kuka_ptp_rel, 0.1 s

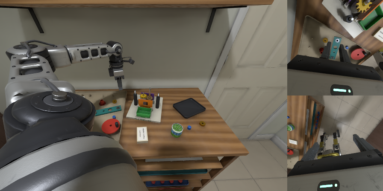R joints 138 45 -107 108 -53 98 -120, 361 -181 365, 0 0 -100, 0 -100 0, 110. L joints 66 100 -70 91 -86 86 -27, 304 582 155, 0 0 -100, -32 -95 -1, 27. Torso joints 448. Base. Head 53 37. Camera 92 70 495, 48 64 -60, 80 -60 0

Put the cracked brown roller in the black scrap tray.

L: PTP_REL {A1 0.69, A2 -2.92, A3 2.03, A4 0.16, A5 -1.11, A6 2.65, A7 2.90}
